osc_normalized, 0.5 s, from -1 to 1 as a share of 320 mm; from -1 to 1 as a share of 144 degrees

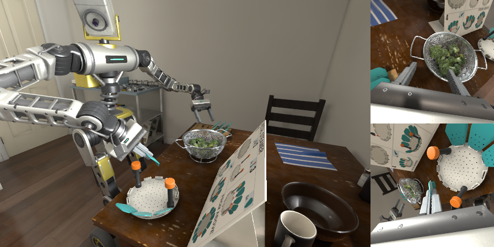R 452 -211 182, 27 59 -76, -31 -70 -65, 1. L 456 266 154, 58 -42 -69, -57 -82 2, 76. Base. Camera 796 -573 484, -46 81 -37, 87 49 1

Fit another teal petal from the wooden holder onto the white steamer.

[-0.149, -0.256, -0.214, 0.000, 0.003, -0.070, 0.99, -0.013, 0.372, -0.150, 0.012, 0.016, 0.231, -0.38, 0.000, 0.000, 0.000]
